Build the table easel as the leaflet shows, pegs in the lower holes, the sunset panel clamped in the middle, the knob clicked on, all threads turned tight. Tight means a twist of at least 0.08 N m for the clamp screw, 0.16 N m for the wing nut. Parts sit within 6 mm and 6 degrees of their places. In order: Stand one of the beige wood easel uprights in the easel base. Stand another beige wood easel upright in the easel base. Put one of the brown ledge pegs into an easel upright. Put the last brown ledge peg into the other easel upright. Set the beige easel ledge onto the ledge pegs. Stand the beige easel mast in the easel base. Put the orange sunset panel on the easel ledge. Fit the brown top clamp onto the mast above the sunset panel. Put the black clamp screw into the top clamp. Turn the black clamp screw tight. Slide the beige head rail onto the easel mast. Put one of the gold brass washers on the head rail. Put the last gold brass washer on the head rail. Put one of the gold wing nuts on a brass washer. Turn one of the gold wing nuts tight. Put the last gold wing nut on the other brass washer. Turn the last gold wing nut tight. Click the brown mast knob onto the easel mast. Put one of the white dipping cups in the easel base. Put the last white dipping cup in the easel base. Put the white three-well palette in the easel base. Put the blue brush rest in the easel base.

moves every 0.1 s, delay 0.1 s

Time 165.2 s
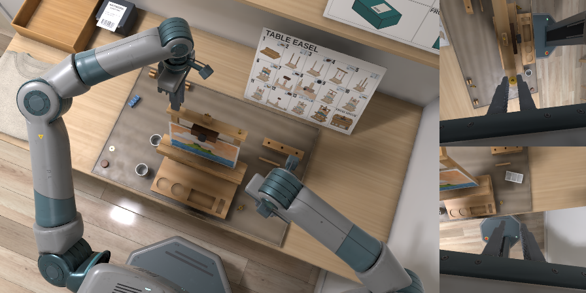C574 R531776285500600500580500440034e593727230 L470771357492598480464478409019e398723340

L495504501
L494505501
L494506500
L494507500
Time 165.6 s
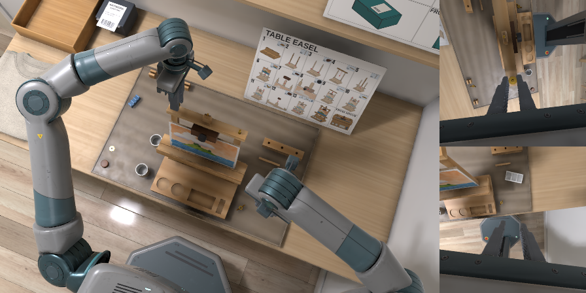C574 R531776285500600500580500440034e593727230 L469773357492598480464478409019e397723340

L496507499
L497507498
L498505498501500500500
L499504498
